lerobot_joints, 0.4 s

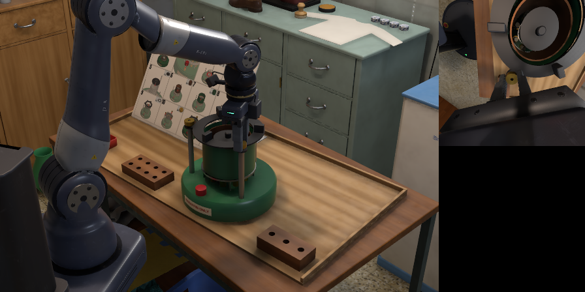R joints 39 22 91 0 66 -124, 374 -258 224, 0 -1 -100, 100 -9 0, 24. Torso joints 505. Base. Camera -803 -616 946, 81 28 -51, 32 -95 -2
{"j1.pos": 39.3, "j2.pos": 22.0, "j3.pos": 91.4, "j4.pos": -0.2, "j5.pos": 66.3, "j6.pos": -124.0, "grip.pos": 22, "t1.pos": 505.0, "forward.pos": 0.0, "left.pos": 0.0, "turn_left.pos": 0.0}

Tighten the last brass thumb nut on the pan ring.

{"j1.pos": 39.2, "j2.pos": 22.2, "j3.pos": 91.2, "j4.pos": -0.4, "j5.pos": 66.5, "j6.pos": -71.2, "grip.pos": 18, "t1.pos": 505.0, "forward.pos": 0.1, "left.pos": 0.0, "turn_left.pos": 0.0}
